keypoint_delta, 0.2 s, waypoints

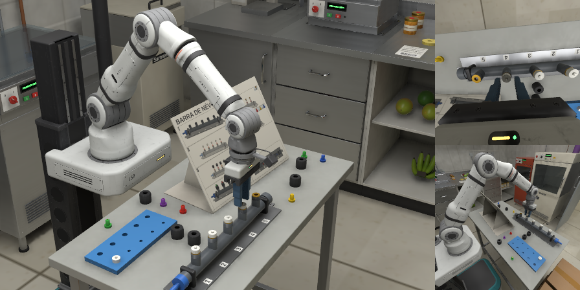R 60 873 1381, 0 100 1, -53 0 -85, 30. Camera 987, 0 46 89, 100 1 0

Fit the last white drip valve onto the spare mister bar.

R467493486503499503498499496
